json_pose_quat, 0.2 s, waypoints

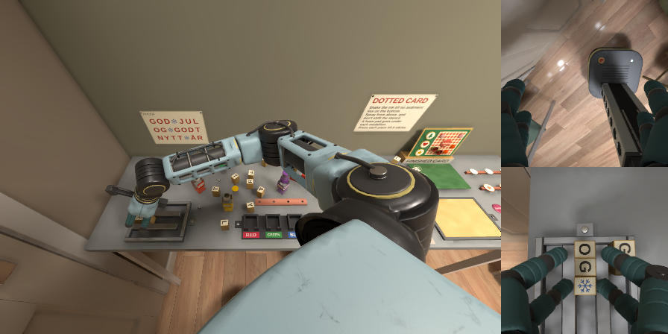R 526 -9 55, 35 35 -87, 70 -71 0, 32, tips 19 -24 131, 19 24 131, -19 20 129, -19 -20 129. L 282 259 297, 0 0 -100, 0 -100 0, 112, tips 19 66 131, 19 -66 131, -19 -66 131, -19 66 131. Base. Head -46 50. Camera 107 -54 595, 45 -46 -77, -71 -70 0
{"right": {"position": [0.526, -0.009, 0.055], "rotation": [0.097, -0.895, -0.367, -0.236], "gripper": 0.032, "thumb": [0.019, -0.024, 0.131], "index": [0.019, 0.024, 0.131], "middle": [-0.019, 0.020, 0.129], "ring": [-0.019, -0.020, 0.129]}, "left": {"position": [0.282, 0.259, 0.297], "rotation": [0.001, 1.000, 0.000, -0.001], "gripper": 0.112, "thumb": [0.019, 0.066, 0.131], "index": [0.019, -0.066, 0.131], "middle": [-0.019, -0.066, 0.131], "ring": [-0.019, 0.066, 0.131]}, "base": [0.000, 0.000, 0.000], "head": [-0.794, 0.873]}

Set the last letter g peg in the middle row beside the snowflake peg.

{"right": {"position": [0.527, -0.010, 0.054], "rotation": [0.097, -0.896, -0.364, -0.236], "middle": [-0.019, 0.024, 0.131], "ring": [-0.019, -0.023, 0.131]}, "left": {"rotation": [0.000, 1.000, 0.000, 0.000]}, "base": [0.001, 0.000, 0.001]}
